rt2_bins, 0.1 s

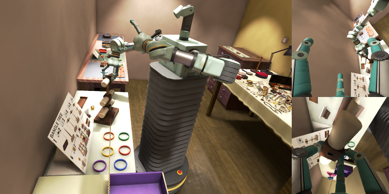R 457 -151 328, 24 25 -94, -79 61 -4, 27, tips 0 -53 146, 6 4 146, -5 4 146. L 445 120 668, 1 -100 -7, -92 2 -40, 142, tips 0 82 147, 71 -41 147, -71 -41 147. Base. Camera 852 984 890, -45 -74 -49, -88 46 11

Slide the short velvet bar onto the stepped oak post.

0 128 128 126 128 128 128 198 128 128 128 128 128 128 128 128 128 128 128 128 128 128 128 0 128 128 128 128 128 128 128 128 128 128 128 128
